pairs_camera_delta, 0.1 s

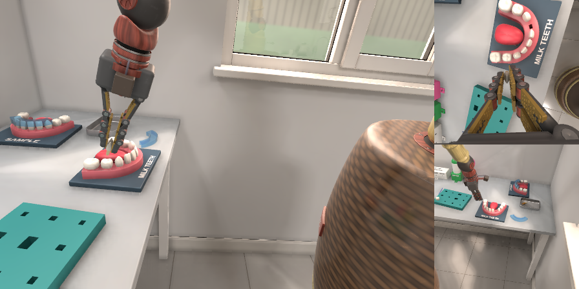R -227 -11 514, -40 79 47, 90 23 37, 11. Camera 1153, 10 -90 -42

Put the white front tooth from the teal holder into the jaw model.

position x=+4 y=-21 z=+48 rotation rx=+2.7 ry=-3.9 rz=-6.5 grip=-4
